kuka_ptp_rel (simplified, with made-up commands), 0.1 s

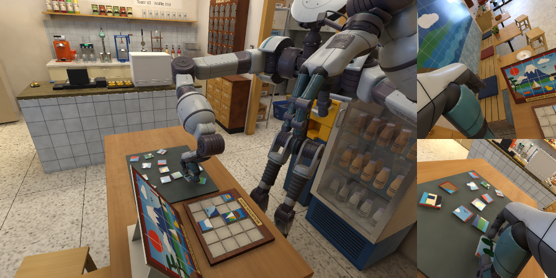R joints 97 29 -114 99 -105 102 -8, 605 -156 45, 0 0 -100, -13 -99 0, 22, tips 24 28 134, 25 87 135, 9 55 79. L joints 85 55 -38 114 65 -103 42, 648 304 506, 0 1 -100, -100 0 0, 119, tips 22 14 152, 30 -130 154, 6 -130 154. Torso joints 544. Base. Camera 1091 474 666, -60 -65 -47, -75 66 5

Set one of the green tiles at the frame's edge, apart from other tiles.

R: PTP_REL {A1 -0.26, A2 -3.30, A3 0.77, A4 -4.93, A5 5.43, A6 0.61, A7 5.37}
R: GRIP(7.3)
L: PTP_REL {A1 0.21, A2 -0.05, A3 0.05, A4 0.08, A5 0.03, A6 -0.16, A7 0.07}
